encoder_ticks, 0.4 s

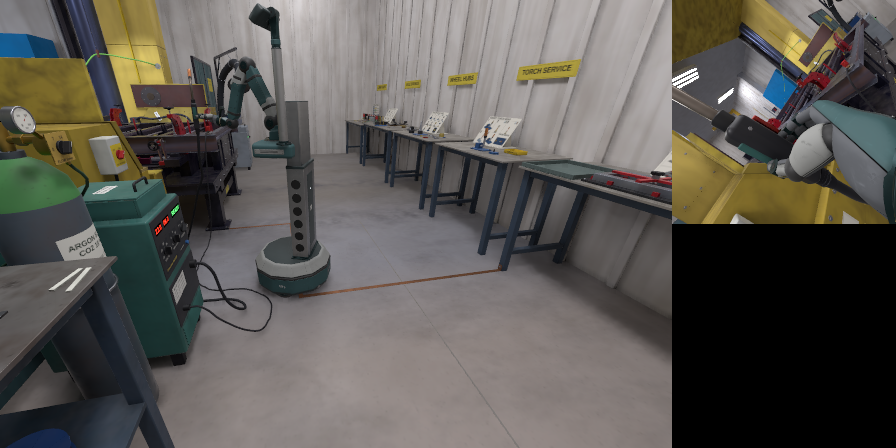R joints 4 16 144 -77 95, 581 -2 1194, 83 55 14, 55 -83 0, 35, tips 13 23 124, 21 71 125, 4 74 125. Torso joints 675. Base. Camera -626 1772 1296, 15 -90 -41, -99 -16 0
2091,2236,3683,1174,3126,35,13,23,124,21,71,125,4,74,125,675,0,0,2048

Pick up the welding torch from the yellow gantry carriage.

2090,2226,3687,1181,3128,20,26,52,115,21,52,120,4,63,122,676,-125,-2,2067
